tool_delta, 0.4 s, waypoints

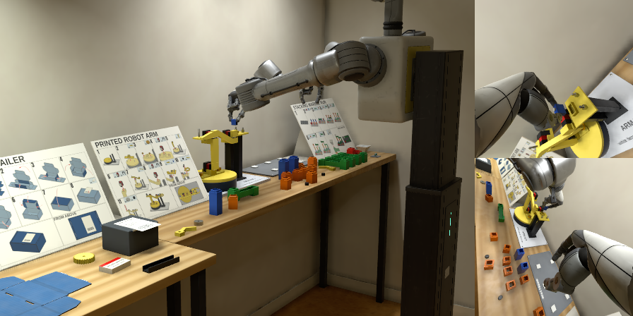R 311 283 2666, 0 100 -1, -100 0 -9, 26, tips 14 21 134, 17 80 135, 7 47 80, -11 44 71. L -11 338 2505, -28 88 -39, 81 -1 -58, 7, tips 16 -35 134, 17 -69 135, 7 -48 67, -11 -47 60. Base. Camera 604, 0 20 98, 100 0 0

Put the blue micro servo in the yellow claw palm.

R500500500500500500499t500499500i500500500m500501500r500501500 L513497514501501500493t501485495i502516495m500500500r500501500 B500500500
